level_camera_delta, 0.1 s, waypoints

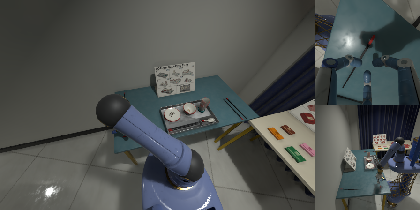R -218 762 356, 1 100 1, -25 -1 97, 26, tips 0 -21 132, 18 10 132, -18 10 132. Base. Camera 1601, 0 78 63, 100 0 0

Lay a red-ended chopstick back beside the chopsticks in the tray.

R530510500500500500499t500500500i500500500m500500500 B500500500
